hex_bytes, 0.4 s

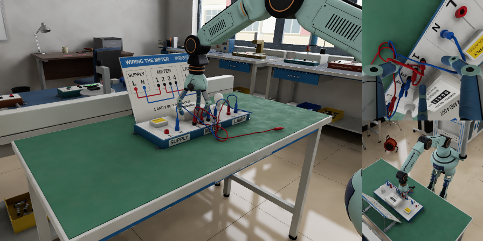R 62 327 987, 0 100 0, -70 0 71, 83, tips 0 -48 146, 45 26 147, -42 24 147. Base. Camera 423, 1 35 94, 100 -2 0

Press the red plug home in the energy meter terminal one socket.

8027FC7958008008006EE8008008007E27F67F3800800800800800800
